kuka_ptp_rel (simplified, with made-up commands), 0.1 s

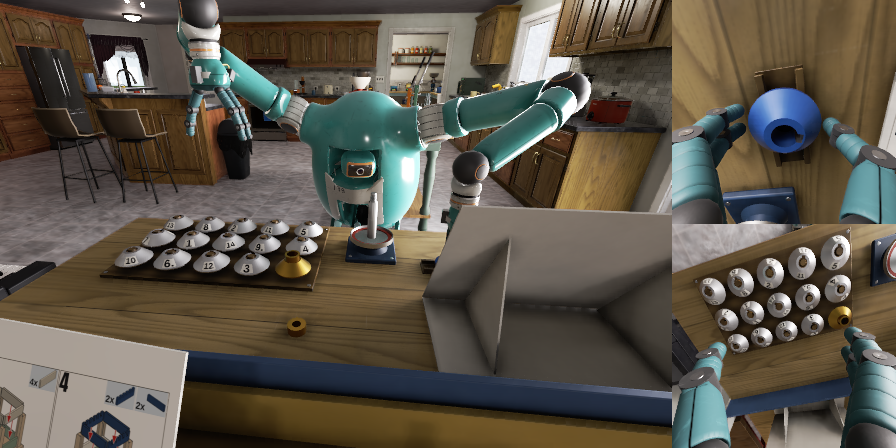R joints 151 72 -104 89 -56 98 134, 492 -231 309, 0 0 -100, 0 100 0, 126, tips 0 -75 146, 12 74 147, -12 74 147. L joints 128 94 -122 125 -86 62 52, 394 324 13, -1 0 -100, 100 1 -1, 87, tips 0 53 146, 12 -51 147, -12 -51 147. Torso joints 413. Base. Camera 1119 260 423, -86 -28 -42, -31 95 0

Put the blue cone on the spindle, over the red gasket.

L: GRIP(76.5)
L: SET_thumb({thumb_x 0.0, thumb_y -1.0, thumb_z 0.0})
L: SET_index({index_x 0.0, index_y 1.0, index_z 0.0})
L: SET_middle({middle_x 0.0, middle_y 1.0, middle_z 0.0})
